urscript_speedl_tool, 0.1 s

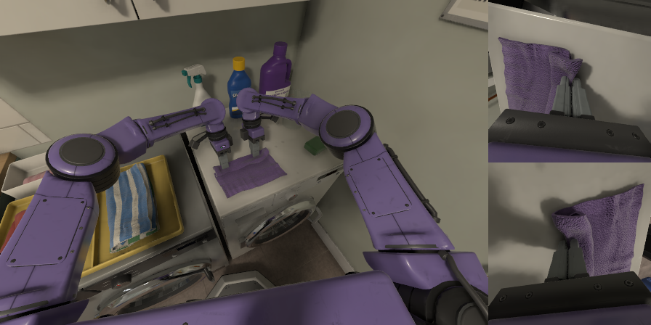R 45 540 472, 12 96 -25, 42 -27 -87, 6. L -77 541 412, 12 96 -24, -42 27 86, 6. Base. Head -8 52. Camera 565, 0 79 61, 100 0 0

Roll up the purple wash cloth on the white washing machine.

speedl(in_tool([0.010, 0.019, -0.043, 0.59, 0.00, 0.00]), a=5) # right
rq_move(235) # right
speedl(in_tool([-0.001, -0.019, -0.050, -0.62, 0.04, -0.02]), a=5) # left
rq_move(235) # left
set_base([0.000, 0.000, 0.00])
set_head([0.00, 0.00])
